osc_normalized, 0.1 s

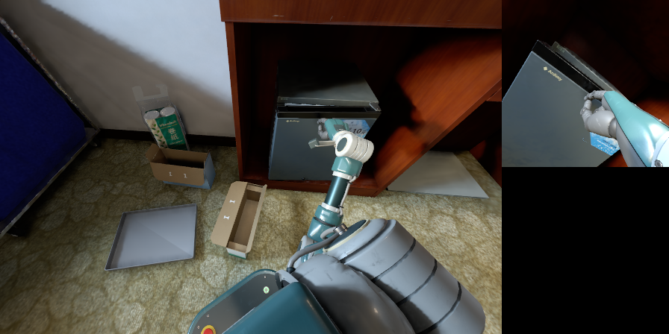R 412 -563 524, 37 -28 -89, 71 -52 46, 0, tips 33 78 94, 30 110 121, 5 40 64, -10 38 59, -22 38 55. Base. Head -32 52. Camera 115 -43 1009, 52 -32 -79, -53 -85 0

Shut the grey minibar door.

[0.000, 0.000, 0.000, 0.000, 0.000, 0.000, 1.00, 0.000, 0.000, 0.000, 0.000, 0.000, 0.000, 0.000, 0.000, 0.000, 0.000, 0.000, 0.000, 0.000, 0.000, 0.000, 0.000, 0.000, 0.000, 0.000, 0.000]
